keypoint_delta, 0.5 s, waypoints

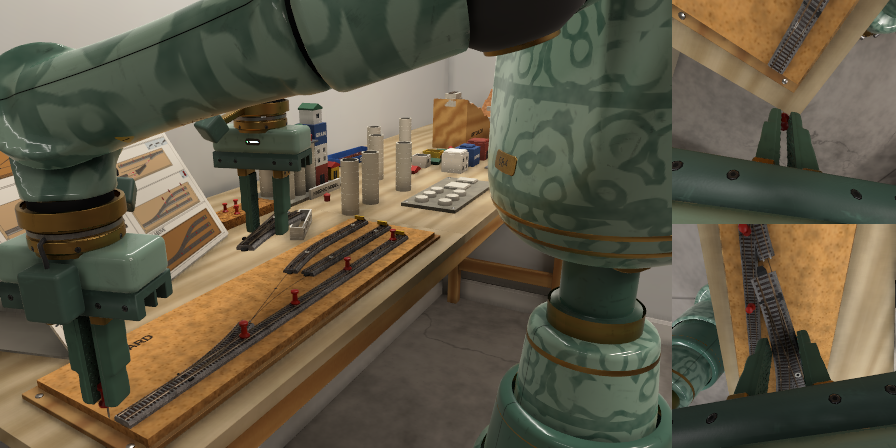R -93 216 664, 0 100 0, -95 0 31, 29. L -187 250 370, 0 100 0, 97 0 -23, 9. Base. Camera 318, -1 31 95, 100 3 0

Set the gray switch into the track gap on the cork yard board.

R498535496474501508527501491 L500500500492500502508500499 B500500500
